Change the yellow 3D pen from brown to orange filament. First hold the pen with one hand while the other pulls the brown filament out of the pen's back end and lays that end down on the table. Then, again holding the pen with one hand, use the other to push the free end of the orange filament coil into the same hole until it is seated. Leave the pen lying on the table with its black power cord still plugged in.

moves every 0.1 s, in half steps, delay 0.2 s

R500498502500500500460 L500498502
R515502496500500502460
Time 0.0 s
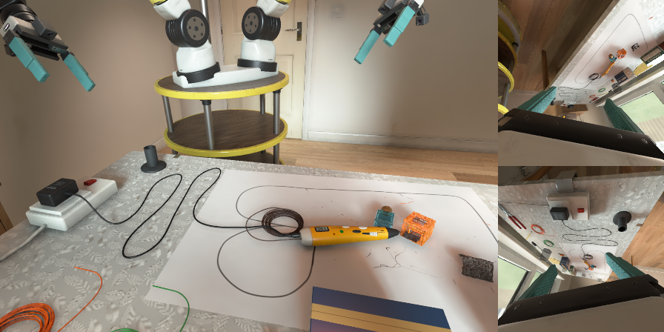C527 R400528411561567458523536590110e398428497 L576523444442567453522458412110e567434535

R536510486501498504460
R562518473503498506500
R581524464503498508460
R596528457503496510472
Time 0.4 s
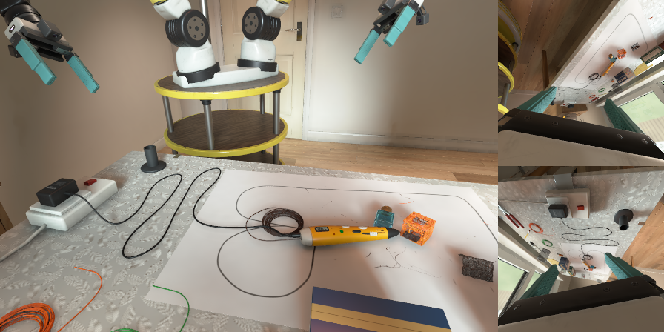C527 R407531408559570459521535591085e400428495 L576523444442567453522458412110e567434535

R602530454504496513500
R607532453504498513500
R607532453504498513500
R606532455504496513500
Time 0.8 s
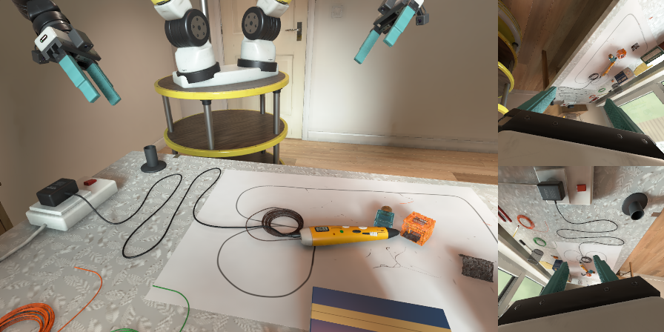C527 R429538397554575463516534593057e408429487 L576523444442567453522458412110e567434535

R607530453502496512500
R605530453502498512500
R605530453504498513500
R605530453504496513500
